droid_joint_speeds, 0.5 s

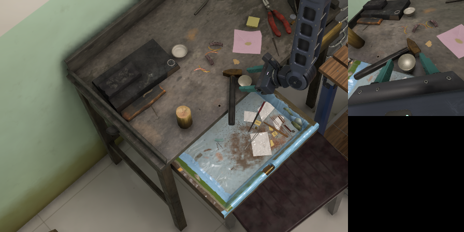R joints -56 41 19 131 55 -58 161, 459 483 42, 74 35 -57, 42 -91 0, 70. Camera -270 1259 1811, 40 -25 -88, -67 -73 -10

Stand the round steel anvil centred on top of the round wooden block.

[0.01, 0.07, -0.01, -0.03, -0.04, -0.02, 0.03, 0.73]
